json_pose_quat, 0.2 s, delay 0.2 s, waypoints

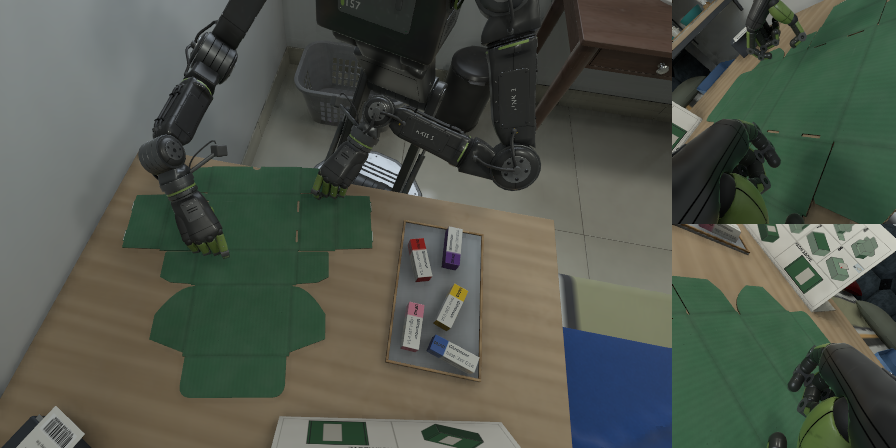R 597 -99 45, 9 15 -99, 50 85 17, 26, tips 16 18 106, 17 75 107, 6 44 74, -10 40 66, -21 39 60. L 351 38 32, 16 -5 -99, -96 24 -17, 30, tips 16 -15 112, 16 -77 110, 6 -44 74, -10 -40 66, -21 -39 59. Base. Camera 778 271 798, -41 -20 -89, -48 88 2
{"right": {"position": [0.597, -0.099, 0.045], "rotation": [0.023, 0.264, 0.961, 0.083], "gripper": 0.026, "thumb": [0.016, 0.018, 0.106], "index": [0.017, 0.075, 0.107], "middle": [0.006, 0.044, 0.074], "ring": [-0.010, 0.040, 0.066], "little": [-0.021, 0.039, 0.060]}, "left": {"position": [0.351, 0.038, 0.032], "rotation": [0.050, -0.612, 0.786, -0.070], "gripper": 0.030, "thumb": [0.016, -0.015, 0.112], "index": [0.016, -0.077, 0.110], "middle": [0.006, -0.044, 0.074], "ring": [-0.010, -0.040, 0.066], "little": [-0.021, -0.039, 0.059]}, "base": [0.000, 0.000, 0.000]}

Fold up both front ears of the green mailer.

{"right": {"position": [0.590, -0.082, 0.008], "rotation": [0.023, 0.261, 0.962, 0.082], "index": [0.017, 0.076, 0.108], "middle": [0.006, 0.044, 0.075]}, "left": {"position": [0.343, 0.046, 0.002], "rotation": [0.054, -0.616, 0.783, -0.069], "gripper": 0.022, "thumb": [0.016, -0.022, 0.107], "index": [0.017, -0.069, 0.106], "middle": [0.006, -0.043, 0.073], "ring": [-0.010, -0.040, 0.064]}, "base": [0.000, 0.000, -0.001]}
